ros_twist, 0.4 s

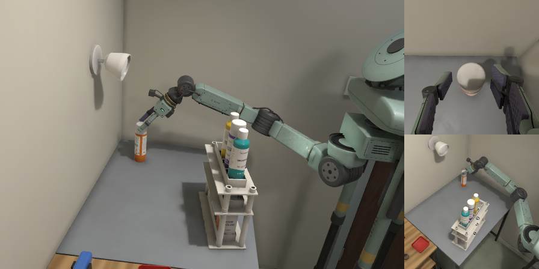R 958 -266 173, 65 0 -76, 0 -100 0, 65. Base. Camera 730 1084 800, -1 -90 -43, -99 -4 11

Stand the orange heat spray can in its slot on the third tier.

twist: {linear: {x: 0.004, y: 0.001, z: -0.008}, angular: {x: 0.00, y: 0.00, z: 0.00}}
gripper: {position: 0.042}
cmd_vel: {linear: {x: 0.000, y: 0.000}, angular: {z: 0.000}}
